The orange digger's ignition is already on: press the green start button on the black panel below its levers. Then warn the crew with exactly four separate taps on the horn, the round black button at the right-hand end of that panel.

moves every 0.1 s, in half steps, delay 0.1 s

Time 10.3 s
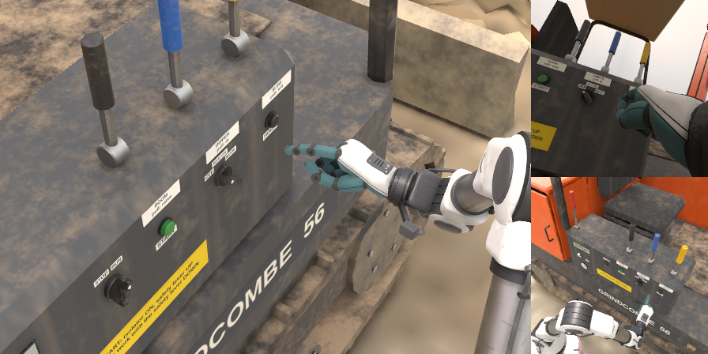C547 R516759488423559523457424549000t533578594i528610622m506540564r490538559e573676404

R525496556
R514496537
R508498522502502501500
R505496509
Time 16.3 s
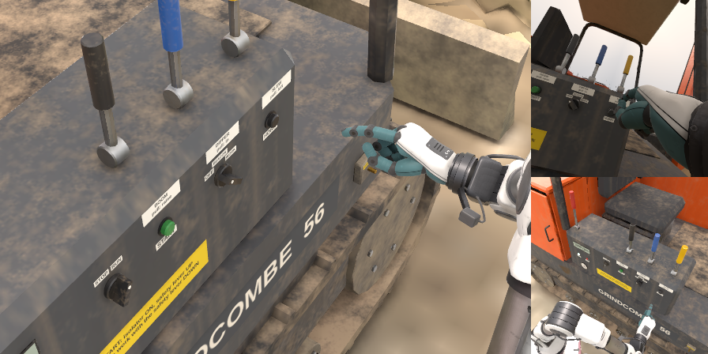C547 R538748484424559526459424550000t533578594i528610621m506540564r490538559e577672395

hold
hold
R503496497
hold
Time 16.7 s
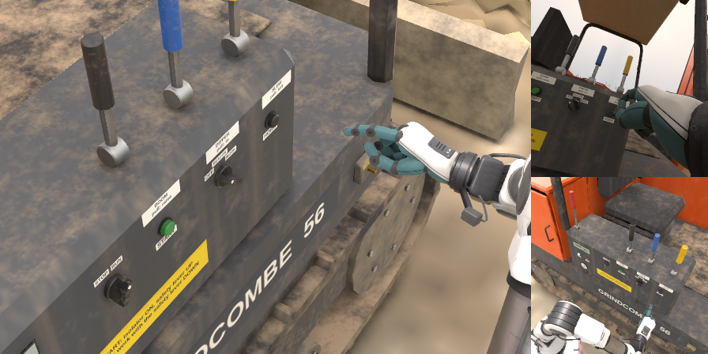C547 R538747484424559526459424550000t533578594i528610621m506540564r490538559e577671394

hold
hold
hold
hold
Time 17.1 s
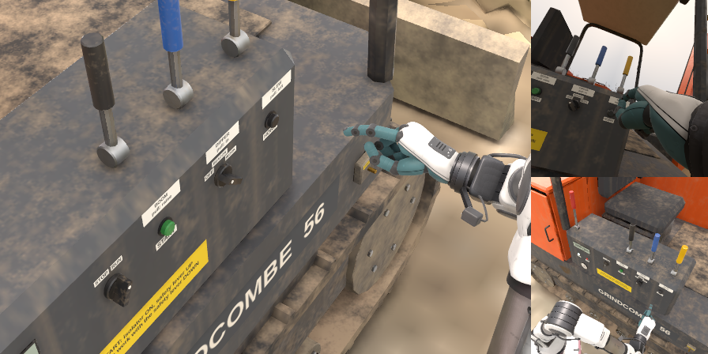C547 R538747484424559526459424550000t533578594i528610621m506540564r490538559e576671394

done
